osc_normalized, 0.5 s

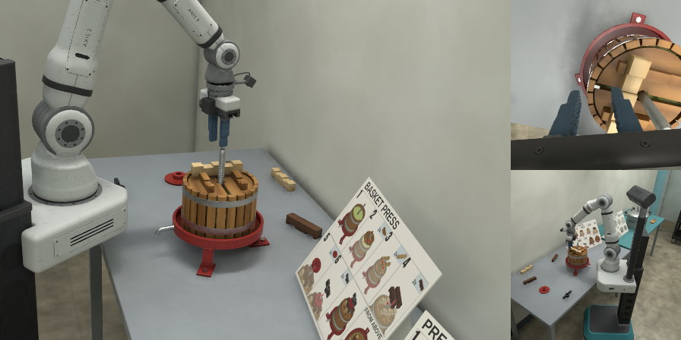R 412 -169 1020, 2 -1 -100, -29 -96 1, 34. Base. Camera -878 -1115 1629, 77 50 -39, 57 -82 8

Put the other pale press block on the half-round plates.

[0.647, 0.195, -0.266, -0.028, -0.013, 0.543, -0.06, 0.000, 0.000, 0.000]
